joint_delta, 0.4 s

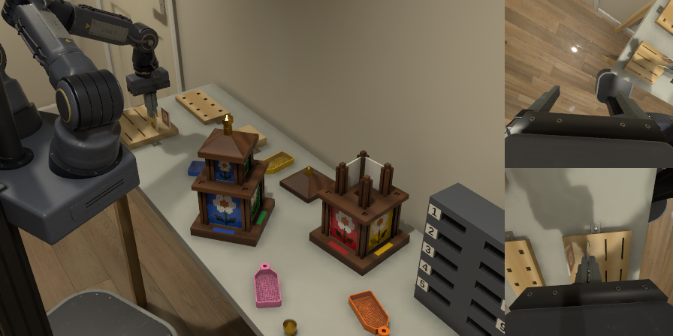R joints -72 90 -70 99 73 63 94, 425 11 75, -2 0 -100, -92 39 1, 2. L joints 6 8 -10 93 -19 74 -12, 401 384 334, 0 0 -100, 0 -100 0, 110. Torso joints 580. Base. Camera -635 -1119 885, 67 49 -56, 57 -82 -4

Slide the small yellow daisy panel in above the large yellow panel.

R510411434594444508310498 B500500500
